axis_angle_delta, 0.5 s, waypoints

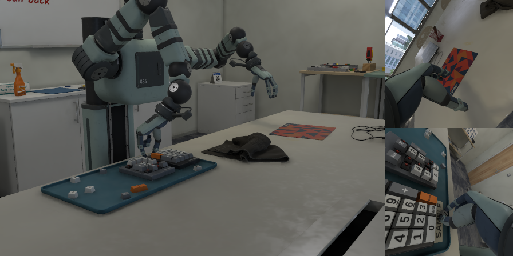R 357 -249 17, -1 0 -100, -55 -83 1, 4, tips 12 27 105, 13 51 106, 5 37 59, -8 34 52. L 377 378 128, 1 0 -100, -100 8 -1, 77, tips 12 6 104, 17 -82 106, 4 -85 105, -11 -85 102. Base. Camera 1171 -1070 334, -61 77 -20, 78 62 -1

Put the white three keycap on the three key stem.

right position: 0.2 -0.1 1.7; rotation: 0.44 -0.46 0.78 0.7; gripper: 0.0; thumb: 0.1 0.8 -0.2; index: 0.1 -0.8 -0.2; middle: 0.0 0.0 -0.2; ring: 0.0 0.1 -0.2
left position: 0.0 0.0 0.0; gripper: 7.7; thumb: 0.0 0.0 0.0; index: 0.0 -0.3 -0.1; middle: 0.0 0.0 0.0; ring: -0.1 0.0 0.0
base: 0.0 0.0 0.0
